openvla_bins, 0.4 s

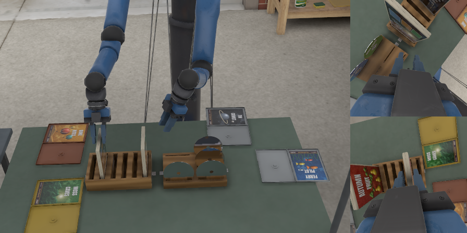R -289 90 1660, 3 98 18, -100 4 -2, 27. L -39 36 1706, -40 78 48, -47 -63 62, 29. Base. Camera 1303, -2 -78 -63

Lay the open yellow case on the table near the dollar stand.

127 99 119 128 128 128 73 128 128 128 128 128 128 79 128 128 128
